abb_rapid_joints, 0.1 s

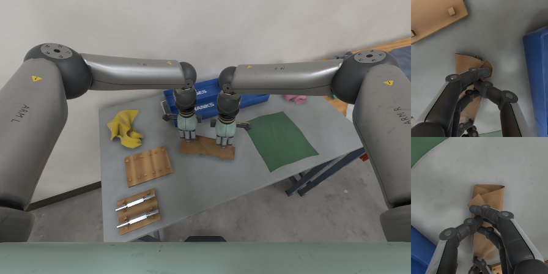R joints 91 16 -112 84 -69 3 -17, 548 -77 57, -1 0 -100, -100 9 1, 0, tips 0 -3 142, 23 -8 139, 0 13 147, -23 -1 143. L joints 93 11 -116 76 -66 9 -30, 578 69 57, -1 0 -100, 100 -10 -1, 0, tips 0 -2 139, 23 9 139, 0 -14 148, -23 2 143. Torso joints 824. Base. Head 0 54. Camera 129 0 680, 58 0 -82, 0 -100 0
T_ROB_R: MoveAbsJ [90.6,16.1,-111.6,84.1,-69.1,3.0,-16.6], vmax, fine, tool0;
T_ROB_R: g_MoveTo 0.0;
T_ROB_R: Set_thumb [0.0,-2.9,141.8];
T_ROB_R: Set_index [23.0,-8.2,139.3];
T_ROB_R: Set_middle [0.0,12.7,147.1];
T_ROB_R: Set_ring [-23.0,-1.4,142.5];
T_ROB_L: MoveAbsJ [92.6,11.2,-116.4,75.7,-65.8,8.9,-29.7], vmax, fine, tool0;
T_ROB_L: g_MoveTo 0.0;
T_ROB_L: Set_thumb [0.0,-2.1,139.3];
T_ROB_L: Set_index [23.0,8.6,139.2];
T_ROB_L: Set_middle [0.0,-14.2,148.3];
T_ROB_L: Set_ring [-23.0,1.6,143.0];
Set_torso [823.5];
Set_base [0.0,0.0,0.0];
Set_head [0.0,54.4];

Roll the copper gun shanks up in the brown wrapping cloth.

T_ROB_R: MoveAbsJ [90.1,15.5,-112.0,82.0,-68.6,3.2,-17.8], vmax, fine, tool0;
T_ROB_R: Set_thumb [0.0,19.2,126.0];
T_ROB_R: Set_index [23.0,-7.5,139.3];
T_ROB_R: Set_middle [0.0,-9.9,137.9];
T_ROB_R: Set_ring [-23.0,-7.3,138.7];
T_ROB_L: MoveAbsJ [91.9,10.3,-116.9,73.2,-65.3,9.3,-30.9], vmax, fine, tool0;
T_ROB_L: Set_thumb [0.0,-19.8,127.0];
T_ROB_L: Set_index [23.0,8.4,138.7];
T_ROB_L: Set_middle [0.0,10.5,137.5];
T_ROB_L: Set_ring [-23.0,9.9,138.7];
Set_base [-0.1,0.1,0.0];
Set_head [-0.2,54.4];
